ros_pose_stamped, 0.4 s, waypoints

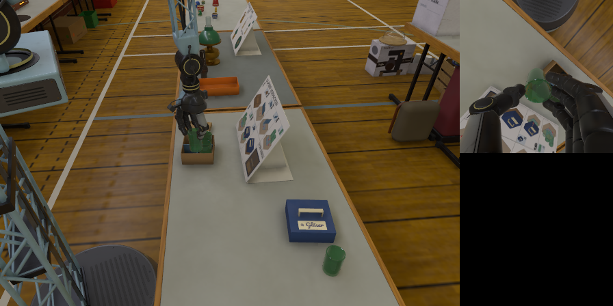R 554 63 192, 0 0 -100, -21 98 0, 47, tips 0 -33 176, 30 25 177, 0 37 179, -30 25 177. Base. Camera 208 -919 893, 35 70 -62, 89 -46 -1
pose: {position: {x: 0.5539, y: 0.0626, z: 0.1919}, orientation: {x: 0.106, y: -0.994, z: -0.002, w: 0.001}}
gripper: {position: 0.0467}
thumb: {thumb_x: 0.0000, thumb_y: -0.0328, thumb_z: 0.1755}
index: {index_x: 0.0303, index_y: 0.0253, index_z: 0.1766}
middle: {middle_x: 0.0000, middle_y: 0.0371, middle_z: 0.1789}
ring: {ring_x: -0.0303, ring_y: 0.0249, ring_z: 0.1770}
base: {forward: 0.0000, left: 0.0000, turn_left: 0.000}

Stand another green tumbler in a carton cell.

pose: {position: {x: 0.5473, y: 0.1252, z: 0.1878}, orientation: {x: 0.145, y: -0.989, z: -0.002, w: 0.002}}
gripper: {position: 0.0330}
thumb: {thumb_x: 0.0000, thumb_y: -0.0231, thumb_z: 0.1730}
index: {index_x: 0.0303, index_y: 0.0242, index_z: 0.1762}
middle: {middle_x: 0.0000, middle_y: 0.0216, middle_z: 0.1758}
ring: {ring_x: -0.0303, ring_y: 0.0256, ring_z: 0.1771}
base: {forward: -0.0004, left: 0.0000, turn_left: 0.000}
